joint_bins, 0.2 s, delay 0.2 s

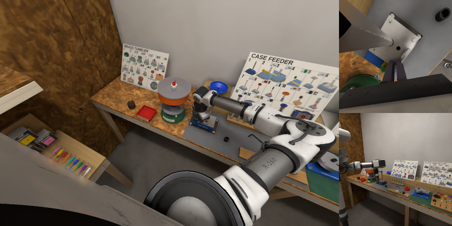R joints 46 94 -105 109 78 -78 111, 737 20 59, 13 -14 -98, -72 -69 0, 8. Torso joints 665. Base. Camera 241 29 670, 60 24 -77, 37 -93 0

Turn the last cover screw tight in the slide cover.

136 130 126 131 132 146 44 30 128 128 128 128
